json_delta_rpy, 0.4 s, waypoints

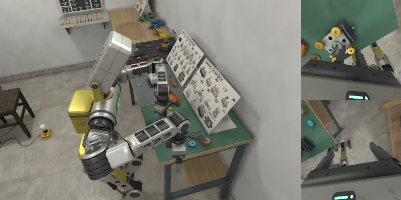R 380 -309 292, 0 0 -100, 0 -100 0, 110. L 341 65 128, 0 0 -100, -57 -82 0, 29. Base. Camera 309 -805 1055, -3 74 -67, 100 0 -5

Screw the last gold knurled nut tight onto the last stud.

{"right": {"position": {"x": 0.0, "y": -0.1, "z": 0.0}}, "left": {"position": {"x": 0.3, "y": 0.0, "z": 0.2}, "rotation": {"roll": 0.0, "pitch": 0.0, "yaw": 54.4}}}
